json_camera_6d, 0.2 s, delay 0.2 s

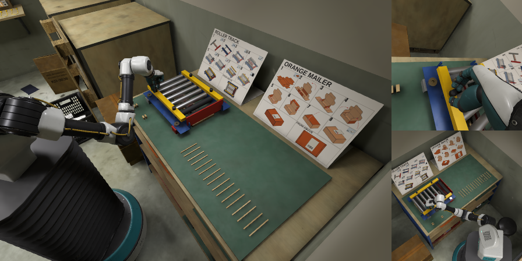R -219 -228 1108, 6 68 73, 18 -73 66, 20, tips 15 29 125, 24 64 125, 6 64 125, -10 40 62, -22 39 57. Base. Camera 757, -6 -68 -73
{"arm": {"position": [-0.219, -0.228, 1.108], "rotation": [-0.982, -0.088, 0.168, 0.178, -0.726, 0.664], "gripper": 0.020, "thumb": [0.015, 0.029, 0.125], "index": [0.024, 0.064, 0.125], "middle": [0.006, 0.064, 0.125], "ring": [-0.010, 0.040, 0.062], "little": [-0.022, 0.039, 0.057]}, "base": [0.000, 0.000, 0.000]}

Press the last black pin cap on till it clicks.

{"arm": {"position": [-0.219, -0.235, 1.101], "rotation": [-0.982, -0.088, 0.168, 0.179, -0.726, 0.665], "gripper": 0.020, "thumb": [0.015, 0.029, 0.125], "index": [0.023, 0.064, 0.125], "middle": [0.006, 0.064, 0.125], "ring": [-0.010, 0.040, 0.064], "little": [-0.021, 0.039, 0.059]}, "base": [0.000, 0.000, 0.000]}
